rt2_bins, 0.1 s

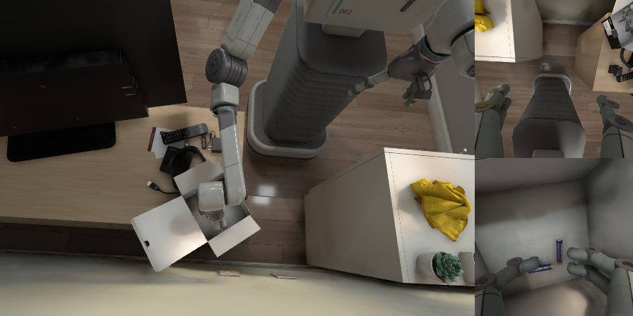R 653 -392 24, 11 7 -99, 88 46 13, 36, tips 0 -28 129, 12 25 131, -12 25 131. L 381 -6 445, -1 0 -100, 0 -100 0, 126, tips 0 75 145, 12 -74 147, -12 -74 147. Camera 758 -394 967, -33 7 -94, -5 99 9

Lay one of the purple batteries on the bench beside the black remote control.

0 129 129 127 129 125 132 187 128 132 126 128 128 128 128 128 128 128 128 128 128 128 128 0 128 128 128 128 128 128 128 128 128
